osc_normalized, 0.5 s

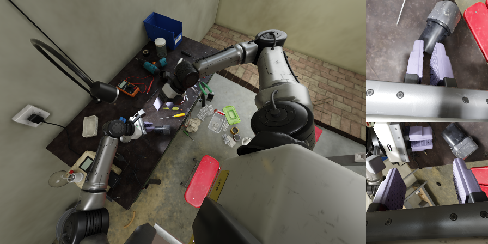R 402 -236 189, 31 62 -72, -30 -65 -69, 68. L 442 -136 79, -40 -58 -71, -80 60 -4, 14. Camera 189 -48 681, 19 -31 -93, -86 -51 0

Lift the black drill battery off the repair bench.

[-0.100, -0.197, 0.225, 0.000, 0.000, 0.000, -0.45, -0.169, -0.125, 0.009, 0.294, -0.277, -0.342, -0.21]
